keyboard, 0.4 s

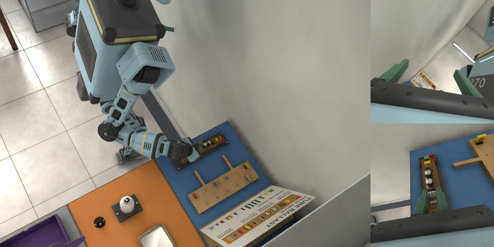R 279 1617 698, 62 68 39, 53 0 -85, 19. L 74 1434 1255, 70 -49 -52, -71 -54 -45, 110. Base. Camera 2464, 11 88 45, 99 -13 0

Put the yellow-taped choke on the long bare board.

R> r1 z15
